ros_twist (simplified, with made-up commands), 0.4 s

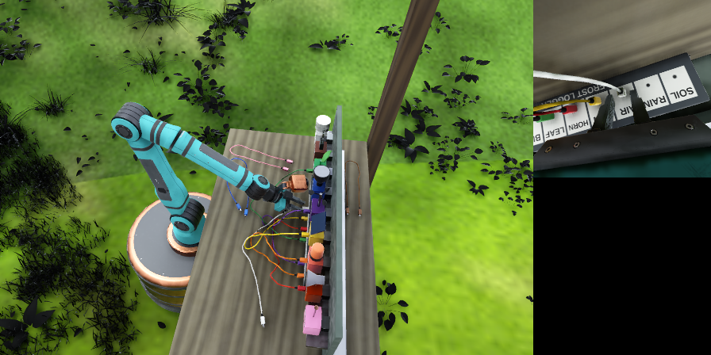R 610 18 875, 83 16 -53, -12 99 11, 28. Base. Camera 662 -924 2198, -14 62 -77, 97 23 2

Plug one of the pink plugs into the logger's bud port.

twist: {linear: {x: -0.111, y: -0.002, z: 0.077}, angular: {x: -0.03, y: 0.24, z: 0.03}}
gripper: {position: 0.028}
cmd_vel: {linear: {x: 0.000, y: 0.000}, angular: {z: 0.000}}
